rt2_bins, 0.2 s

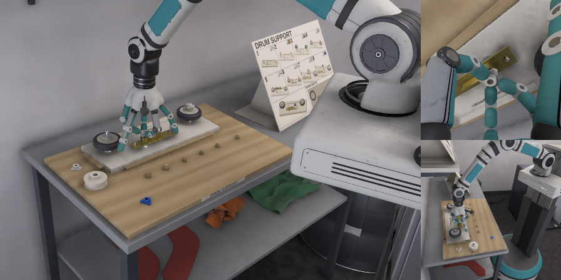R 655 -145 65, -1 3 -100, 92 -40 -2, 19, tips 0 -17 132, 100 -33 140, 11 14 133, -11 15 133, -90 -29 145. Base. Camera 43 900 748, 32 -81 -50, -91 -40 7

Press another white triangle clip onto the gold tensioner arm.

0 128 128 125 128 128 128 248 128 128 128 127 128 129 128 128 128 128 128 128 128 128 128 128 128 128
